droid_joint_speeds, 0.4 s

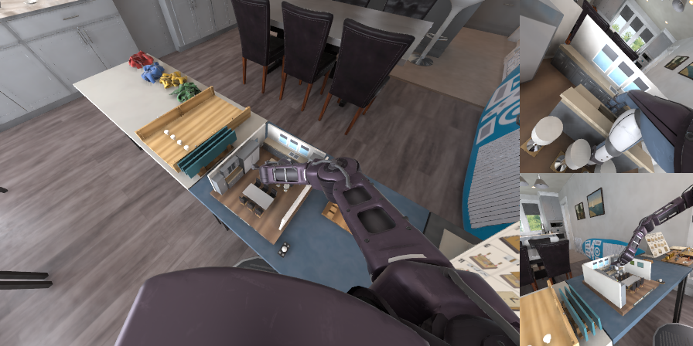R joints 65 0 -123 58 30 -69 125, 559 -12 64, 17 -10 -98, 87 -45 19, 74, tips 13 -4 105, 20 82 105, 5 82 105, -8 35 50, -18 33 46. Torso joints 787. Base. Head 10 58. Camera 119 11 734, 52 9 -85, 17 -98 0

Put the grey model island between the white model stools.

[0.03, 0.02, 0.01, 0.06, 0.01, -0.03, 0.00, 0.09, 0.000, 0.000, 0.000, 0.000, 0.000, 0.000, 0.000, 0.000, 0.000, -0.001, 0.001, 0.006, 0.000, -0.002, 0.004, 0.000, 0.000, 0.000, 0.000, 0.00, 0.00]
